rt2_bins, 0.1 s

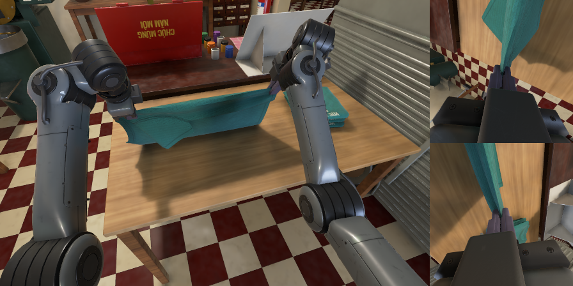R 739 -362 987, 50 0 -87, 87 0 50, 6. L 735 75 986, 49 0 -87, -87 0 -49, 6. Base. Head -16 46. Camera 237 -22 1335, 67 -19 -72, -28 -96 0

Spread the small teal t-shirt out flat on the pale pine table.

0 128 128 126 128 128 128 236 128 128 126 128 128 128 235 128 128 128 128 128
